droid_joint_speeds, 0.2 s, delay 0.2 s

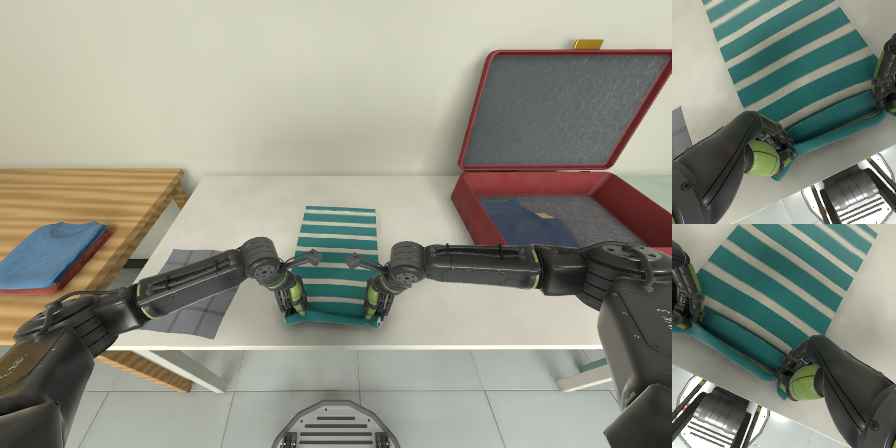R joints 71 40 -100 112 64 -65 84, 356 -83 31, -52 20 -83, 85 0 -53, 0, tips 17 46 122, 19 59 127, 3 53 123, -13 50 121, -27 52 109. L joints 48 39 -70 111 57 -82 71, 365 93 32, -52 -20 -83, -85 1 53, 0, tips 24 -45 122, 26 -60 127, 5 -49 122, -12 -49 122, -27 -51 109. Torso joints 415. Base. Head 0 46. Camera 103 0 625, 69 0 -72, 0 -100 0

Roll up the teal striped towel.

[-0.04, -0.19, 0.10, -0.58, 0.73, -0.23, -0.55, 1.00, 0.000, 0.000, 0.000, 0.000, -0.005, -0.003, 0.000, -0.005, -0.002, 0.000, 0.000, 0.000, 0.000, 0.000, 0.000, 0.10, -0.24, 0.04, -0.60, 0.52, -0.27, -0.31, 1.00, 0.000, 0.000, 0.000, 0.000, 0.000, 0.000, 0.000, 0.000, 0.000, 0.000, 0.000, 0.000, 0.000, 0.000, 0.000, 0.000, 0.000, 0.000, 0.00, 0.00, 0.00]
